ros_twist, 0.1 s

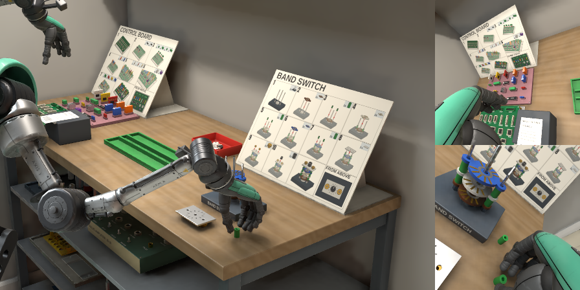R 124 -751 870, 0 0 -100, 83 -55 0, 18, tips 15 31 125, 21 64 125, 4 63 125, -13 64 122, -27 66 109. L 506 -67 1127, 0 0 -100, -100 0 0, 96, tips 15 12 123, 21 -106 124, 4 -106 125, -13 -107 122, -28 -104 102. Base. Camera -1091 -1107 1525, 89 30 -34, 32 -95 1

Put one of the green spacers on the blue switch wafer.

right_twist: {linear: {x: 0.000, y: -0.002, z: -0.024}, angular: {x: 0.00, y: 0.00, z: 0.00}}
right_gripper: {position: 0.008}
right_thumb: {thumb_x: 0.000, thumb_y: 0.014, thumb_z: 0.000}
right_index: {index_x: 0.000, index_y: 0.000, index_z: 0.000}
right_middle: {middle_x: 0.000, middle_y: -0.012, middle_z: 0.000}
right_ring: {ring_x: 0.000, ring_y: -0.015, ring_z: 0.000}
right_little: {little_x: 0.000, little_y: -0.012, little_z: 0.000}
left_twist: {linear: {x: 0.000, y: 0.000, z: 0.000}, angular: {x: 0.00, y: 0.00, z: 0.00}}
left_gripper: {position: 0.096}
left_thumb: {thumb_x: 0.000, thumb_y: 0.000, thumb_z: 0.000}
left_index: {index_x: 0.000, index_y: 0.000, index_z: 0.000}
left_middle: {middle_x: 0.000, middle_y: 0.000, middle_z: 0.000}
left_ring: {ring_x: 0.000, ring_y: 0.000, ring_z: 0.000}
left_little: {little_x: 0.000, little_y: 0.000, little_z: 0.000}
cmd_vel: {linear: {x: 0.000, y: 0.000}, angular: {z: 0.00}}
